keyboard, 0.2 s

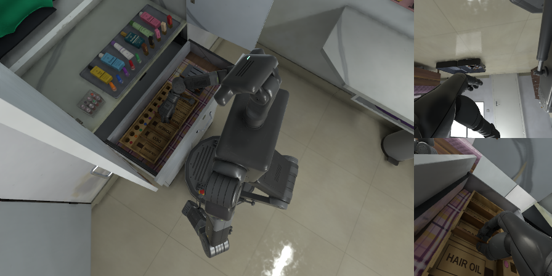R -133 1203 471, -6 98 -18, -58 -18 -79, 1, tips 14 38 124, 24 53 125, 6 54 125, -10 43 56, -22 42 51. L 209 1269 -78, 93 -34 -11, -22 -80 56, 96, tips 15 12 123, 21 -106 124, 4 -106 125, -13 -107 122, -28 -104 102. Base. Camera 1815, 7 95 29, 100 -7 0

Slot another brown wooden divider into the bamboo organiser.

R> d1 f1 w1 q1 x1
